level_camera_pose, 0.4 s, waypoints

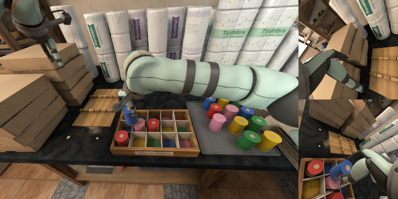R -88 289 281, 1 100 -1, -64 1 76, 41, tips 13 13 104, 18 67 105, 3 68 105. L -343 147 401, 0 100 0, 72 0 -69, 81, tips 12 10 103, 18 -89 104, 3 -90 105. Base. Head 14 29. Camera 449, -3 65 76, 100 5 0
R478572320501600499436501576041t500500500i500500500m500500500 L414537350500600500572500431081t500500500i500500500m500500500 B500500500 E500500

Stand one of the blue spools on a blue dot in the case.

R470575322500600500433500574026t502523495i499485497m501492498
